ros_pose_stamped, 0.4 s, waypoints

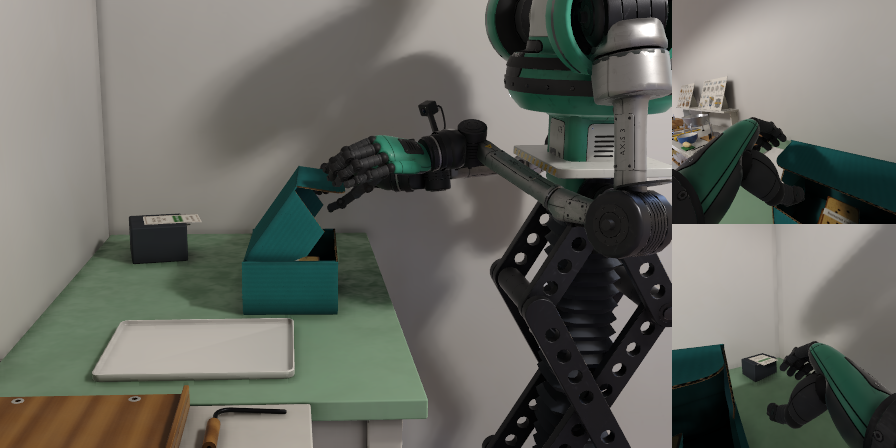R 412 -212 145, 81 14 -58, 48 -71 51, 51, tips 15 13 124, 21 79 125, 4 79 125, -12 80 122, -27 82 109. L 386 40 216, 77 -15 -62, -54 -66 -52, 73, tips 15 -3 125, 21 -91 126, 4 -91 126, -13 -91 122, -28 -93 108. Base. Camera 477 1439 460, -5 -97 -22, -100 5 0
right_pose: {position: {x: 0.4120, y: -0.2116, z: 0.1446}, orientation: {x: 0.810, y: 0.363, z: 0.446, w: 0.116}}
right_gripper: {position: 0.0512}
right_thumb: {thumb_x: 0.0152, thumb_y: 0.0129, thumb_z: 0.1243}
right_index: {index_x: 0.0209, index_y: 0.0790, index_z: 0.1248}
right_middle: {middle_x: 0.0038, middle_y: 0.0791, middle_z: 0.1254}
right_ring: {ring_x: -0.0122, ring_y: 0.0795, ring_z: 0.1216}
right_little: {little_x: -0.0273, little_y: 0.0817, little_z: 0.1094}
left_pose: {position: {x: 0.3861, y: 0.0397, z: 0.2155}, orientation: {x: -0.808, y: 0.395, z: -0.421, w: 0.115}}
left_gripper: {position: 0.0733}
left_thumb: {thumb_x: 0.0152, thumb_y: -0.0026, thumb_z: 0.1247}
left_index: {index_x: 0.0212, index_y: -0.0909, index_z: 0.1256}
left_middle: {middle_x: 0.0041, middle_y: -0.0909, middle_z: 0.1256}
left_ring: {ring_x: -0.0125, ring_y: -0.0911, ring_z: 0.1220}
left_little: {little_x: -0.0281, little_y: -0.0927, little_z: 0.1080}
base: {forward: 0.0000, left: 0.0000, turn_left: 0.000}

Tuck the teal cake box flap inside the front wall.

right_pose: {position: {x: 0.4742, y: -0.2719, z: 0.1592}, orientation: {x: 0.829, y: 0.408, z: 0.287, w: 0.251}}
right_gripper: {position: 0.0499}
right_thumb: {thumb_x: 0.0149, thumb_y: 0.0146, thumb_z: 0.1241}
right_index: {index_x: 0.0213, index_y: 0.0789, index_z: 0.1249}
right_middle: {middle_x: 0.0038, middle_y: 0.0784, middle_z: 0.1254}
right_ring: {ring_x: -0.0122, ring_y: 0.0790, ring_z: 0.1216}
right_little: {little_x: -0.0273, little_y: 0.0809, little_z: 0.1091}
left_pose: {position: {x: 0.4089, y: -0.0104, z: 0.2536}, orientation: {x: -0.768, y: 0.569, z: -0.267, w: 0.122}}
left_gripper: {position: 0.0741}
left_thumb: {thumb_x: 0.0153, thumb_y: -0.0022, thumb_z: 0.1247}
left_index: {index_x: 0.0212, index_y: -0.0913, index_z: 0.1255}
left_middle: {middle_x: 0.0041, middle_y: -0.0914, middle_z: 0.1256}
left_ring: {ring_x: -0.0125, ring_y: -0.0920, ring_z: 0.1218}
left_little: {little_x: -0.0279, little_y: -0.0928, little_z: 0.1081}
